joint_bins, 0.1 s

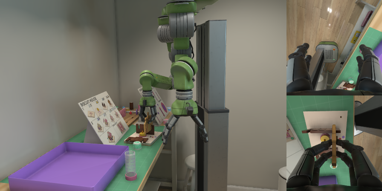R joints -44 -38 30 112 129 135 19, 234 -51 114, -1 -2 -100, -91 41 0, 3, tips 19 -9 146, 18 9 146, -18 9 146, -18 -10 146. L joints 80 -44 74 78 127 140 -133, 132 494 189, 0 0 -100, 100 1 0, 126, tips 18 74 147, 18 -74 147, -18 -74 147, -18 74 147. Torso joints 841. Base. Camera 310 1351 496, -4 -99 -16, -100 4 -3

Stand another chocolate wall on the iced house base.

132 123 142 126 116 145 112 0 128 128 128 128 128 128 128 128 128 128 128 128 128 128 128 128 128 128 128 255 128 128 128 128 128 128 128 128 128 128 128 128 128 128 128 128
